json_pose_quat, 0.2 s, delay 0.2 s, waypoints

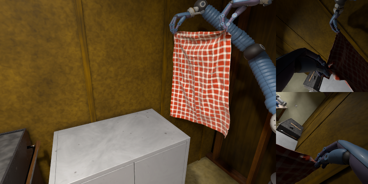R 512 -758 1509, 37 0 -93, 93 0 37, 0, tips 14 32 144, 23 44 143, 6 46 142, -10 41 138. L 357 -418 1508, 36 -21 -91, -79 45 -42, 1, tips 13 -30 144, 23 -45 142, 5 -46 143, -10 -42 138. Camera 796 334 1455, -2 -94 -33, -100 2 -1
{"right": {"position": [0.512, -0.758, 1.509], "rotation": [0.131, 0.693, 0.696, 0.133], "gripper": 0.000, "thumb": [0.014, 0.032, 0.144], "index": [0.023, 0.044, 0.143], "middle": [0.006, 0.046, 0.142], "ring": [-0.010, 0.041, 0.138]}, "left": {"position": [0.357, -0.418, 1.508], "rotation": [0.107, -0.488, 0.846, -0.185], "gripper": 0.001, "thumb": [0.013, -0.030, 0.144], "index": [0.023, -0.045, 0.142], "middle": [0.005, -0.046, 0.143], "ring": [-0.010, -0.042, 0.138]}}

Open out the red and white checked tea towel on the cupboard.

{"right": {"position": [0.511, -0.761, 1.512], "rotation": [0.133, 0.694, 0.695, 0.132], "thumb": [0.015, 0.047, 0.143], "index": [0.020, 0.035, 0.139], "middle": [0.006, 0.042, 0.140], "ring": [-0.010, 0.041, 0.137]}, "left": {"position": [0.356, -0.420, 1.512], "rotation": [0.106, -0.487, 0.847, -0.188], "thumb": [0.015, -0.045, 0.143], "index": [0.022, -0.038, 0.139], "middle": [0.005, -0.040, 0.140]}}
